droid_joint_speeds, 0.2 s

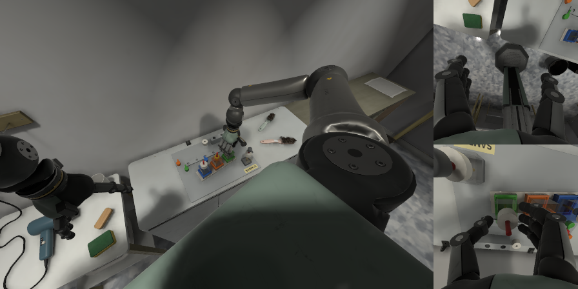R joints 76 68 -103 98 -64 -6 27, 445 -410 117, -2 5 -100, -5 100 5, 46, tips 0 -32 145, 23 31 146, 0 31 146, -23 30 146. L joints 122 33 -107 131 -73 21 -83, 391 123 381, 0 0 -100, 0 -100 0, 126, tips 0 76 145, 23 -74 147, 0 -74 147, -23 -74 147. Torso joints 882. Base. Head -39 53. Camera 112 -49 800, 46 -38 -80, -63 -78 0

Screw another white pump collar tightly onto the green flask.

[0.10, -0.11, -0.11, -0.10, -0.08, 0.07, -2.11, 0.64, 0.000, 0.005, 0.000, 0.000, 0.000, 0.000, 0.000, 0.000, 0.000, 0.000, 0.000, 0.000, 0.00, 0.00, 0.00, 0.00, 0.00, 0.00, 0.00, 0.00, 0.000, 0.000, 0.000, 0.000, 0.000, 0.000, 0.000, 0.000, 0.000, 0.000, 0.000, 0.000, 0.001, 0.000, 0.000, 0.00, 0.00, 0.00]
